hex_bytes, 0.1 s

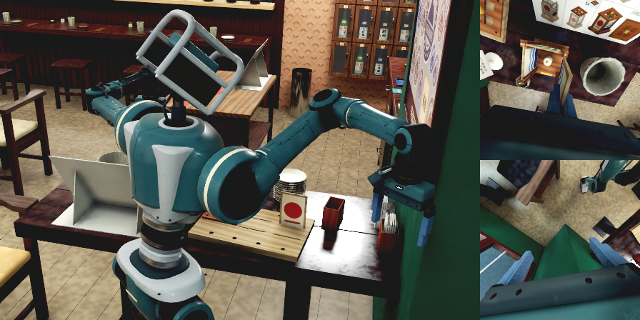R 363 598 980, 0 100 0, -63 0 78, 110. L -332 751 1958, 0 100 0, -98 0 22, 3. Base. Camera 1800, 1 41 91, 100 -3 0

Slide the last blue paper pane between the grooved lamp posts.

800800800800800800000800800842800800800FF5800800800
